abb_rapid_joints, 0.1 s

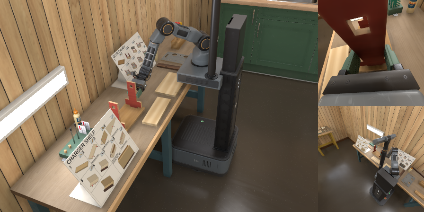R joints -44 53 105 127 54 19, 377 474 116, 4 93 -36, 100 -4 -1, 59. Torso joints 561. Base. Camera -492 1927 1305, 34 -72 -61, -92 -40 -5
MoveAbsJ [-43.9,53.5,104.7,127.3,54.3,18.9], vmax, fine, tool0;
g_MoveTo 59.3;
Set_torso [561.2];
Set_base [0.0,0.0,0.0];

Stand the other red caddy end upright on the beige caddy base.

MoveAbsJ [-44.0,54.1,104.3,127.2,53.7,19.0], vmax, fine, tool0;
g_MoveTo 49.4;
